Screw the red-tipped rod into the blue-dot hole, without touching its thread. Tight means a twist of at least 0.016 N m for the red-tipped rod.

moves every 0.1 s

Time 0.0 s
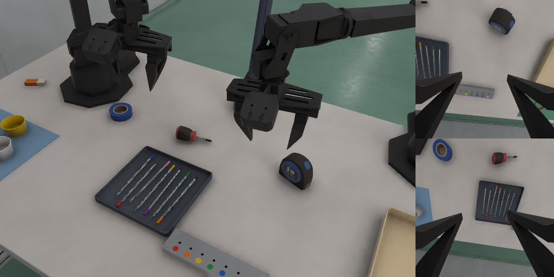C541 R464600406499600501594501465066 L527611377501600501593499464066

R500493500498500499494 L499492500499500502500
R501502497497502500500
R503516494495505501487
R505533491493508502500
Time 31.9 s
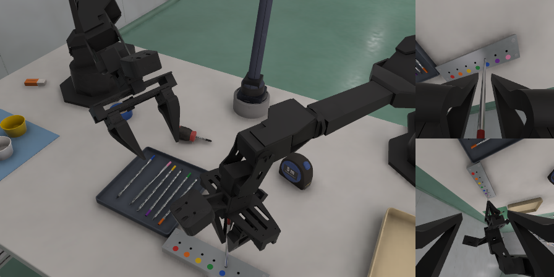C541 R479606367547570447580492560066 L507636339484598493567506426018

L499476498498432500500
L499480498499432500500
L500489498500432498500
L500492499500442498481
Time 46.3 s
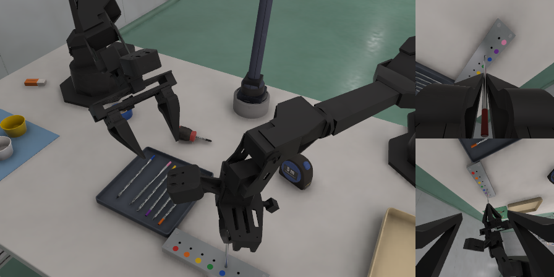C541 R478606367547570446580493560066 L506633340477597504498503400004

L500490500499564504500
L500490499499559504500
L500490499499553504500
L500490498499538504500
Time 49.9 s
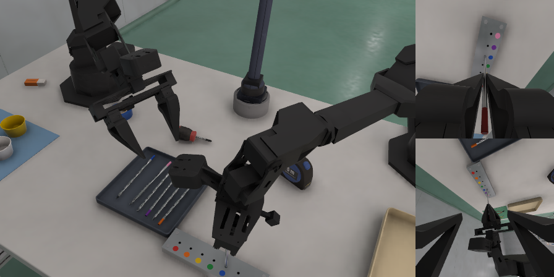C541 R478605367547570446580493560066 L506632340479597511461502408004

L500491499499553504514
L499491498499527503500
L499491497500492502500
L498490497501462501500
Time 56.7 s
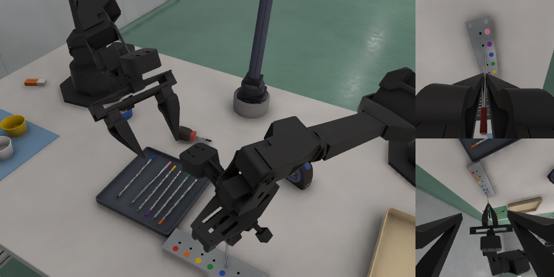C541 R478605367547570446580493560066 L506632341484597520427502432007

L498491497500469501500
L498489497500449501500
L497478496498439502500
L497474498497434502500
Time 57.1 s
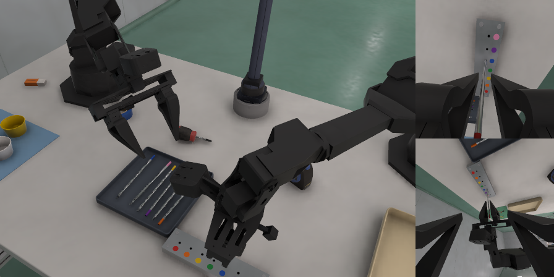C541 R478605367547570446580493560066 L507636340481597514466507406018

L497476499498432501500
L497478500498433501500
L497477499497433501500
L498477498497433501500
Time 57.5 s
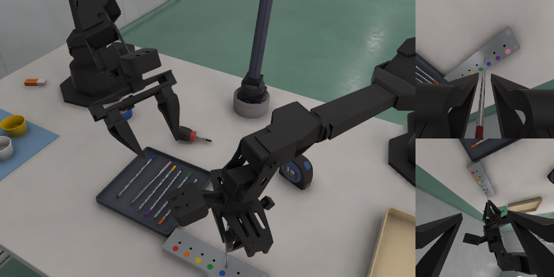C541 R478605367547570446580493560066 L506636339481598498545507411018

L499477498497432501500
L499476498498432500500
L499478498498432500500
L500487499500432498500
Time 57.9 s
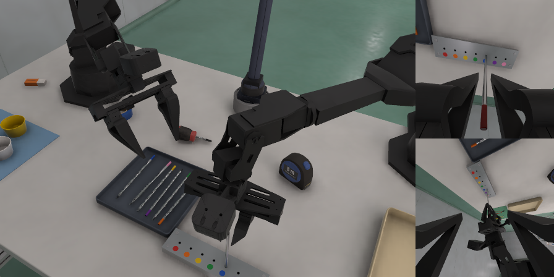C541 R478605367547570446580493560066 L507632339491598485596505472018

L500491499500435498482
L500491499499468499500
L499491499498512501500
L497490499497549503500
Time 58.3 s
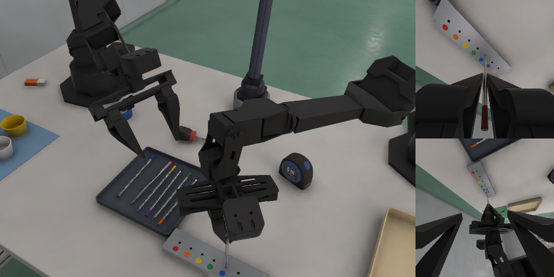C541 R478605367547570446580493560066 L507633339502599484599501516004

L495489499497565506500
L496489500497568507500
L496489500498568507500
L496489500498568506500
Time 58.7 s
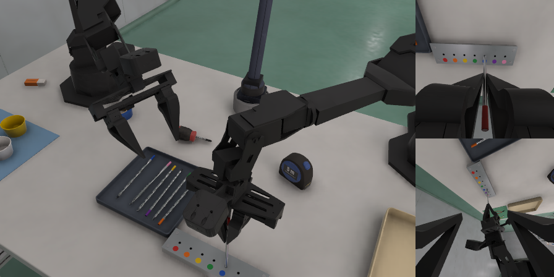C541 R478605367547570446580493560066 L506633339487598487581503441004

L497490501498568506500
L498490501498568506500
L498490501498568506500
L499490500498568505500
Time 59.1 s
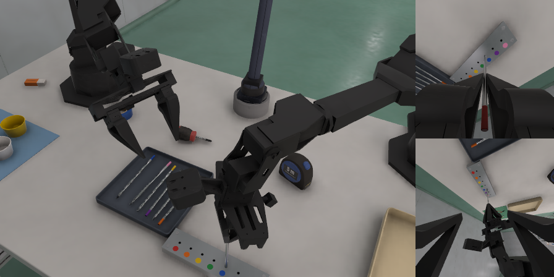C541 R478605367547570446580493560066 L506632340478597501513504401004

L499491500499568505500
L500491500499562504500
L500491499499556504500
L500491498499548504500
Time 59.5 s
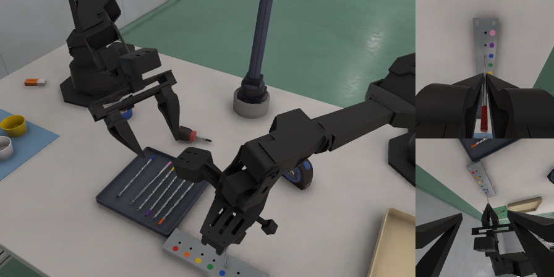C541 R478605367547570446580493560066 L506632341481597516441502419004

L500492498499534503500
L499492498499518503500
L499492497
hold
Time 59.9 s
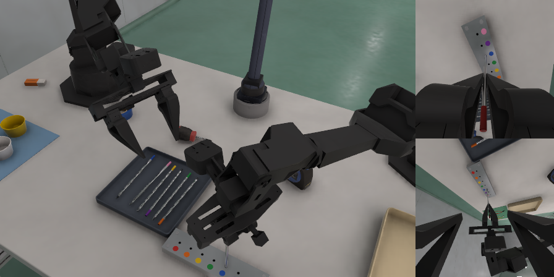C541 R478605367547570446580493560066 L506632341486597521420502440004

hold
L498492497500483502514
L498492496500465501500
L498491496500448500500
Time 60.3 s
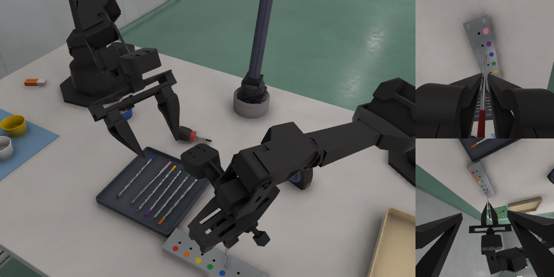C541 R478605367547570446580493560066 L506634341485597521430504429012

L499483496499440501500
L497476497497435502500
L496476499497433502500
L497477500497432501500
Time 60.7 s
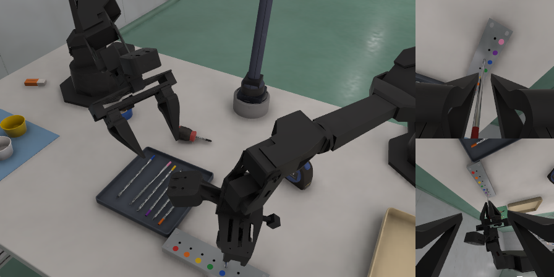C541 R478605367547570446580493560066 L507636339479598507498507400018

L497477500498433501500
L498477499498432501500
L499477498498432501500
L500477498498432500500
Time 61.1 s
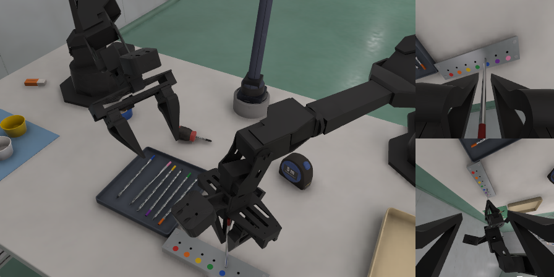C541 R478605367547570446580493560066 L507636339484598492571506430018

L499477498498432500500
L499484498499433499500
L500491499500433498500
L500491499499451498482
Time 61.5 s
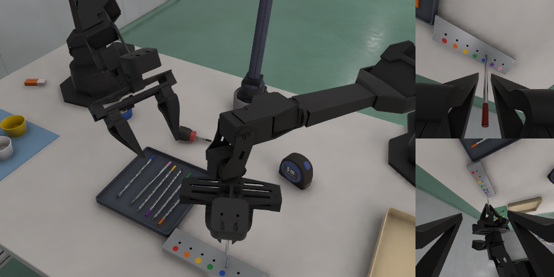C541 R478605367547570446580493560066 L507632339497599484600504503018

L499491500498492500500
L497490500497533502500
L495490500497558505500
L495490500497567506500
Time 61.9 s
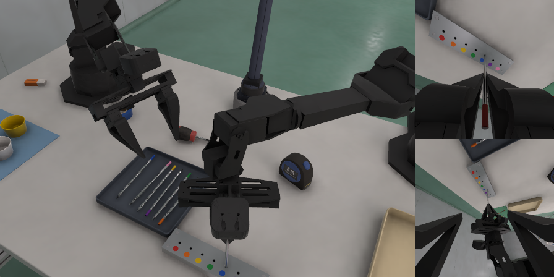C541 R478605367547570446580493560066 L507633339497599483599501489004

L496490501498569506500
L496490501498569506500
L497490501498568506500
L497491501498568506500
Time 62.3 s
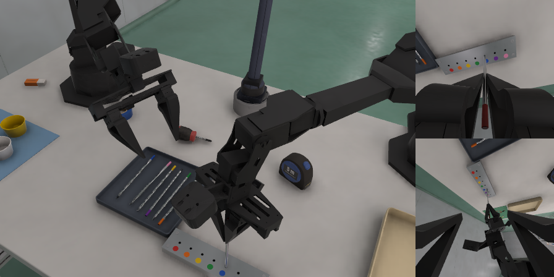C541 R478605367547570446580493560066 L506632339482598491559504419004

L498491501498568506500
L499491501498568505500
L499492500499567505500
L500492500499565504500
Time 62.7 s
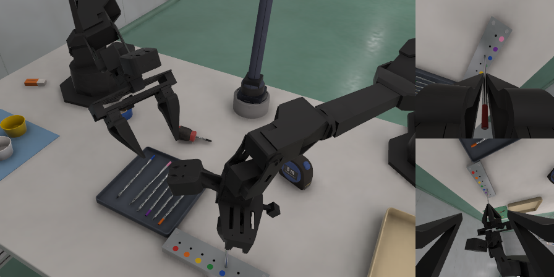C541 R478605367547570446580493560066 L506632340477597507482503402004

L500492499499560504500
L500492499499554503500
L500493498499532503514
L499493497500498502500
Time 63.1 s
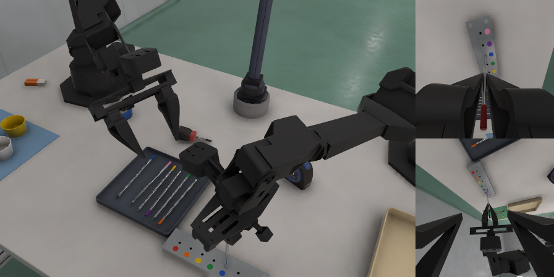C541 R478605367547570446580493560066 L506632341484597519427502432009

L498491496500466501500
L498487496500446501500
L497476496498437502500
L497474498497433502500
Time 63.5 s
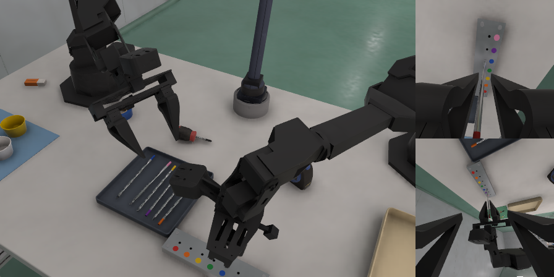C541 R478605367547570446580493560066 L507636339480597513470507405018

L496476500498432501500
L497477500498432501500
L497477499498433501500
L498477498497433501500
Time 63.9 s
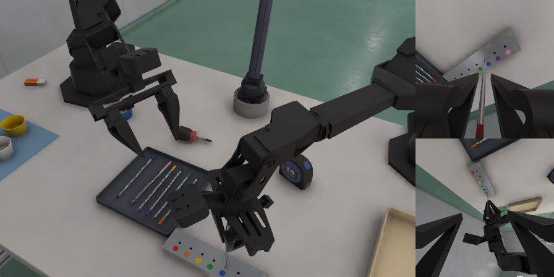C541 R478605367547570446580493560066 L506636339481598497549507413018

L499477498497432500500
L499476498498432500500
L499481499499432499500
L500490499500432498500
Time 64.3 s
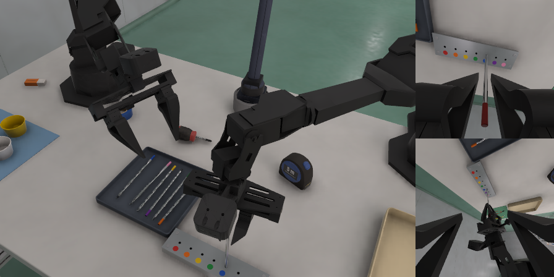C541 R478605367547570446580493560066 L507632339491598485597505475018

L501492499500439498482
L500491499499477500500
L498491499497521502500
L496490499497553504500
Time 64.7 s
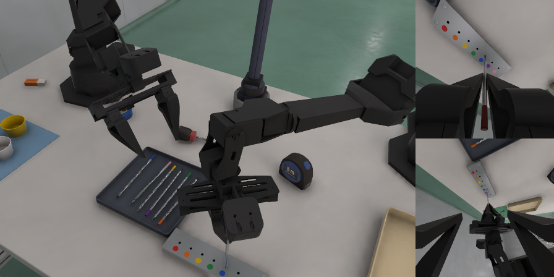C541 R478605367547570446580493560066 L507633339501599484599501513004

L495489499497566506500
L496489500497568506500
L496489500497569507500
L497489500498568506500
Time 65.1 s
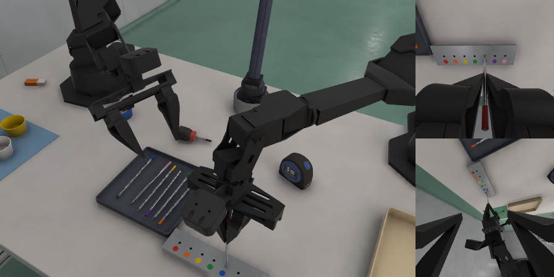C541 R478605367547570446580493560066 L506633339486598488578503438003

L497489500498568506500
L498490500498567506500
L498490500498568506500
L499490500498568505500
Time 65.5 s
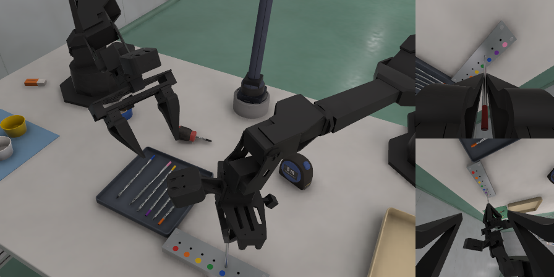C541 R478605367547570446580493560066 L506632340478597502508503400004

L499491500499567505500
L500491500499561504500
L500491499499555504500
L500491499499546503500
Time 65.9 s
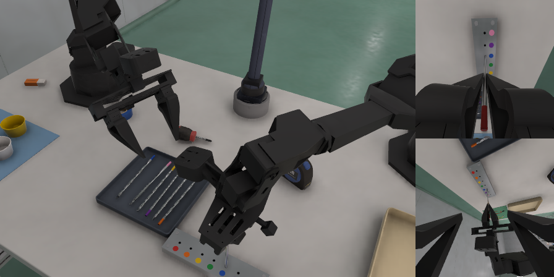C541 R478605367547570446580493560066 L506632341482597517438502421004

L500491498499530503500
L499492498
hold
hold
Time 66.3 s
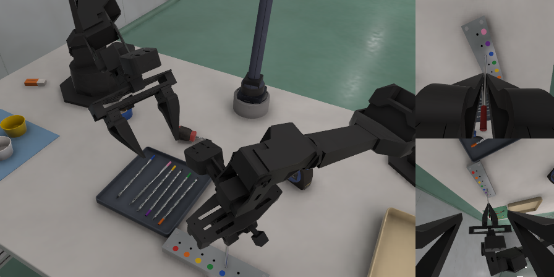C541 R478605367547570446580493560066 L506632341486597521420502440004

L498492497500483502514
L498492497500466501500
L498489496500448501500
L498477496498440502500
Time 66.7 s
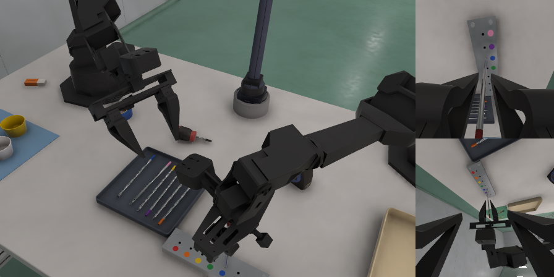C541 R478605367547570446580493560066 L506636340484597519442506418018

L497475497497435502500
L497477499497433501500
L497478500498432501500
L497477500498432501500
